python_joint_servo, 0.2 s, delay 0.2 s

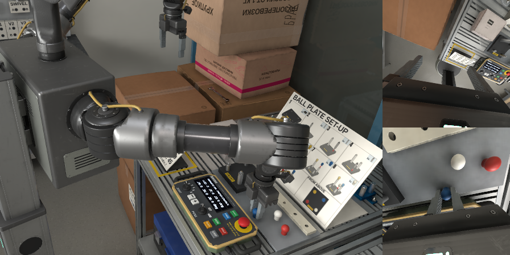R joints 96 47 -123 99 -61 0 -27, 498 -379 30, 0 0 -100, -20 -98 0, 23. L joints 130 18 -115 85 -84 38 151, 551 189 376, 0 0 -100, 0 -100 0, 110. Torso joints 714. Base. Camera -219 -889 862, 54 65 -53, 79 -61 6
right.servo_j([1.669, 0.816, -2.148, 1.729, -1.062, -0.008, -0.475])
right.gripper.move(0.023)
left.servo_j([2.267, 0.306, -1.999, 1.476, -1.463, 0.672, 2.632])
left.gripper.move(0.110)
torso.move(0.714)
base.move(0.000, 0.000, 0.000)

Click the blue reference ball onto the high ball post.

right.servo_j([1.728, 0.802, -2.122, 1.744, -1.123, 0.037, -0.447])
right.gripper.move(0.000)
left.servo_j([2.266, 0.307, -2.000, 1.475, -1.462, 0.672, 2.630])
